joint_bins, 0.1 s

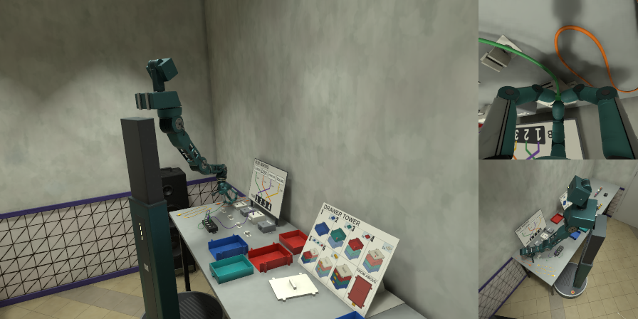R joints -18 30 46 -17 -106 20, 508 38 34, 31 -40 -87, 95 18 25, 8, tips 0 -14 136, 12 7 135, -9 5 133. Torso joints 793. Base. Camera -837 -1585 825, 64 73 -23, 74 -67 -6

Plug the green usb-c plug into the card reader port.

130 122 140 123 124 107 0 128 129 128 127 128 128 129 127 128 128 128 128 128
